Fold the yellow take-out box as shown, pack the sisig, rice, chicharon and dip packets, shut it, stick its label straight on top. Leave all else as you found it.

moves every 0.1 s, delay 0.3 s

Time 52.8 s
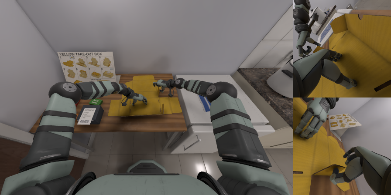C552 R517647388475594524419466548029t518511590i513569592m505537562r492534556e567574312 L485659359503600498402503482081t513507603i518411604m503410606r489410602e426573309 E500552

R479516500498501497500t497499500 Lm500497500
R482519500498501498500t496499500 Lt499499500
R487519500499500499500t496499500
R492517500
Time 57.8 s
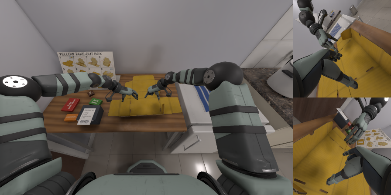C552 R506643359500600497401500511059t513491604i512588604m505537562r492534556e552553309 L468636351506600502402506479081t513510603i518411604m503411606r489410602e406556296 E500552

L472503458500502498500
L482510455
L492515456500500499500
L498510472
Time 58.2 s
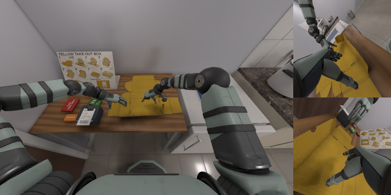C552 R502650357500600497401500511060t513490603i512589604m505537562r492534556e549557309 L451635335509600502402509483081t513511603i518411604m503411605r489410602e390555279 E500552

L500503490
hold
hold
hold
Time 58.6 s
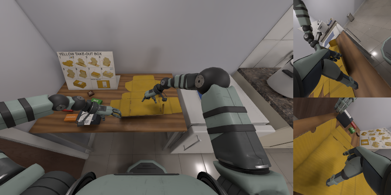C552 R502650357500600497401500511060t513490603i512589604m505537562r492534556e550558310 L446640319511599502402511484081t513511603i518411604m503411605r489410602e382559268 E500552

hold
R500499496 L501499498
hold
R501499498
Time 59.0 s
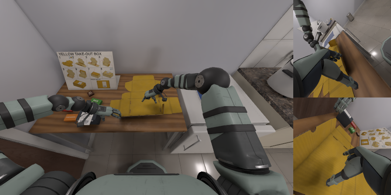C552 R502650357500600497401500511060t513490603i512589604m505537562r492534556e549558309 L446640319510599502402510484081t513511603i518411604m503411605r489410602e381559267 E500552

hold
hold
L501500499
R501499499 Li499500500m500511500r500504501
Li497500500m500533493r500524499
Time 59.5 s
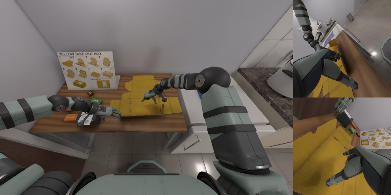C552 R502650357500600497401500511060t513490603i512589604m505537562r492534556e549557309 L446640319510599502402510484081t513511603i518411604m503411605r489410602e381559267 E500552

Li496500500m501547473r501551481
Li496500500m502539461r502550459
Lm502520466r503529459
hold
Lr500501491
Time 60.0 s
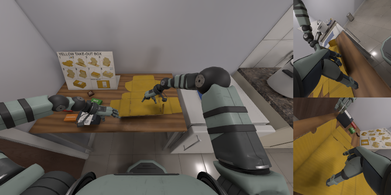C552 R502650357500600497401500511060t513490603i512589604m505537562r492534556e549557309 L446640319510599502402510484067t513511603i514411604m504452589r488450594e381559267 E500552

Lm500500498r500500495
hold
Ri501501500m500500507r500499502
Ri503501500m499507524r500498515
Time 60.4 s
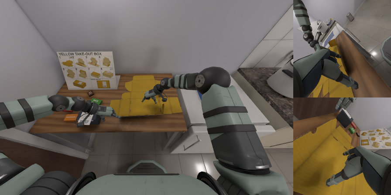C552 R502650357500600497401500511060t513490603i512589604m505537562r492534556e549557309 L446640319510599502402510484061t513511603i513412604m505464563r491467558e382559267 E500552

Ri504500500m498529539r498516538
Ri504500500m498550534r497544543
Rm499546518r498556529
Rm500523503
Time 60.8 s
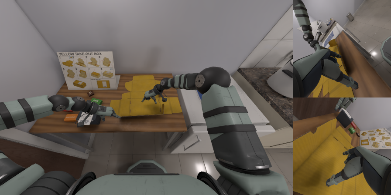C552 R502650357500600497401500511064t513490603i515589604m504543587r491532574e549557309 L446640319510599502402510484061t513511603i513412604m505463562r491467556e381559267 E500552

Rm500510499r501517499
Rm500504500r500507498
hold
hold
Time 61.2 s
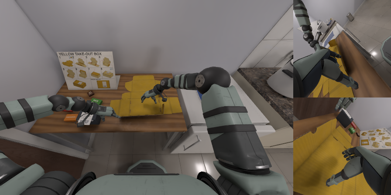C552 R502650357500600497401500511080t513490603i518589604m503586605r489586603e549557309 L446640319510599502402510484061t513511603i513412604m505463562r491467556e382559267 E500552

Rr500501500
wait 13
R501507499
R501514498
R501517498
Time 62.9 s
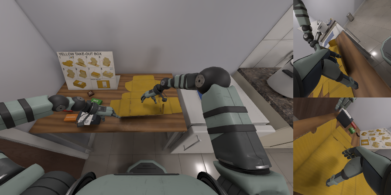C552 R502650357500600497401500511080t513489603i518589604m503590605r489590602e549557309 L446640319510599502402510484061t513511603i513412604m505463562r491467556e382559267 E500552

R501516499 L501501499
R501513499 L500514499
R501509499 L499527500
R501509499 L498533500
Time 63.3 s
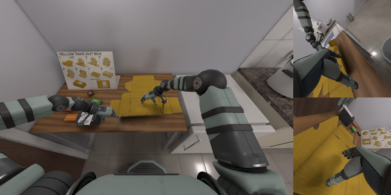C552 R502655357500600497401500511080t513489603i518589604m503590605r489590602e549561310 L446640319510599502402510484061t513511603i513412604m505463562r491467556e382559267 E500552

R501509499 L498531502
R501510498 L494519512
R501512498 L490506523
R502512498 L492500528
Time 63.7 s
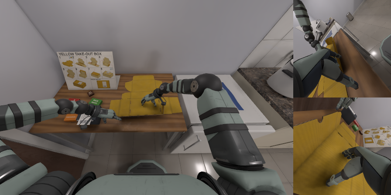C552 R502660357499600497401500511080t513489603i518589604m504589605r489590602e549565311 L445650319510599502402511484061t513511603i513412604m505463562r491467556e383562272 E500552

L498500530
Rm499501501 L505500531
L511500531499500500500i500498499
Rm499502502 L517500527496500500500
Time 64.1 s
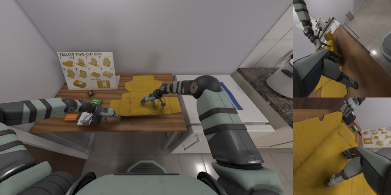C552 R501661358497600499401497510080t513489603i518589604m504589604r489590602e549567313 L442655330511599502402511484061t513511603i513412604m505463562r491467556e388565282 E500552

L521500522493500499500i499496499
Rt499502500m498503502 L525500515492500499500
Rm498503502 L527500509492500499500i499494498
L528499503495500499500e513506511
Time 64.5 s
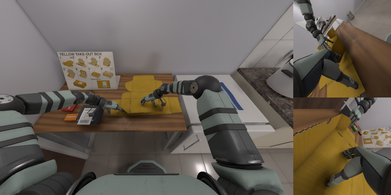C552 R501661358497600499401497510080t513488603i518589604m504589604r489590602e549567313 L446655341511599499402511484060t513511603i513415605m505463562r491467556e394566290 E500552

Rt499502501 L527499497e507504506
L525500490
L523500485i500498499
L518500484
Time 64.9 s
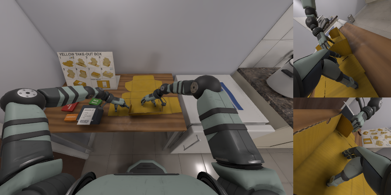C552 R501660358496600499401497510080t513489603i518589604m504589605r489590602e549567313 L457655345513598488402511483062t513511603i513410604m505463562r491467556e402569297 E500552

Rt499501500m497503502 L513500484
L506500489
Rm497503501 L500500498i501497499
Rt499501500 L487501514
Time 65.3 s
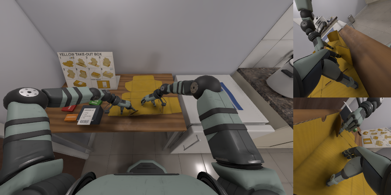C552 R501661358496600499401496510080t513490603i518589604m504589605r489590602e549567313 L467655339513599488402511483061t513511603i512411604m505463562r491467556e403569298 E500552

L474501526
R500512498 L465497522501500500500i501499500
Rt499502500 L460492513503499500500t499498501i500503501
L458488515508495500500t500495501i500507502
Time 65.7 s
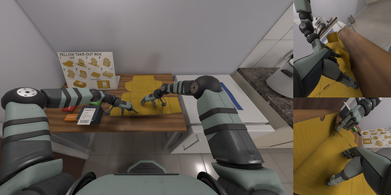C552 R501661358496600499401496510080t513490603i518589604m503590606r489590602e549567313 L467655339513599488402511483062t513511603i512409603m505463562r491467556e402568298 E500552

Rt499503500 L463487523512490499500t500492501i500510501
Rm497503500 L480493534510485498500t500490497i500510496
Rt500504500 L497501545505482497500t500490494i500510492
Rt500504501m498503500 L506506550502481496500t500493494i500509488
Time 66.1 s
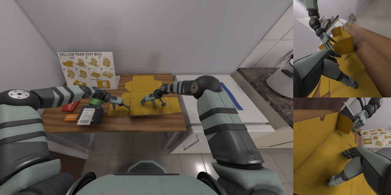C552 R501661358496600499401496510080t513490603i518589604m503590606r489590602e549567313 L450652347513599495403512481059t513509604i513412604m505463562r491467556e398567294 E500552

Rt501504501 L508506550502481496500i500504494
L508505549502481496500i499503494e519523516
Rt500504501 L507507546502482496500t499504491e522525515
L504517528502489498500t499501489i500501498e517524510
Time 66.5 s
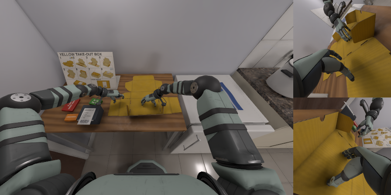C552 R501661358497600499401497510080t513490602i518589604m503590605r489590602e549567313 L447651368517598509413520455033t516491604i513428595m505463562r491467556e400575297 E500552

L502524510t499498493
L501520501i500501500
L500511500500500500500t500497501i500504499m500500499r500500499
L500507500t500500499i500501500m499500500
